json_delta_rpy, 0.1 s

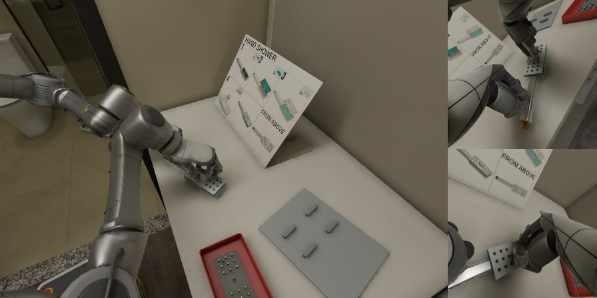R 666 -82 49, 0 1 -100, 88 -47 -1, 20, tips 16 33 134, 25 69 135, 6 68 135, -11 46 60. L 621 48 33, 1 -1 -100, -83 55 -1, 0, tips 18 -45 133, 25 -56 135, 7 -59 135, -11 -44 69. Base. Camera 522 -481 565, 34 62 -71, 85 -52 -5

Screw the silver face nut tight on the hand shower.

{"right": {"grip": 0.18, "thumb": {"thumb_x": 0.0, "thumb_y": -4.1, "thumb_z": 1.1}, "index": {"index_x": -0.8, "index_y": 2.0, "index_z": 1.0}, "middle": {"middle_x": 0.0, "middle_y": 2.0, "middle_z": 1.0}}, "left": {"thumb": {"thumb_x": 0.8, "thumb_y": -2.8, "thumb_z": -1.2}, "index": {"index_x": -0.4, "index_y": 0.5, "index_z": -1.0}, "middle": {"middle_x": 0.0, "middle_y": 1.4, "middle_z": -0.1}}}
